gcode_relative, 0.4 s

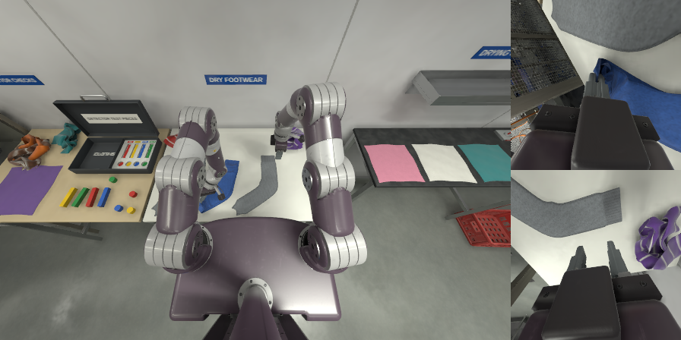R 504 -113 999, 0 0 -100, 100 -4 0, 42. L 289 278 898, -39 53 -75, 45 -61 -66, 4. Base. Head 0 60. Camera 10 0 1690, 50 0 -87, 0 -100 0

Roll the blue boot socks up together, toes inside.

T1 G91 G1 X-0.1 Y-0.3 Z0.1
T2 G91 G1 X9.3 Y-12.6 Z-9.0 A9.0 B6.3 C0.6 S2.8
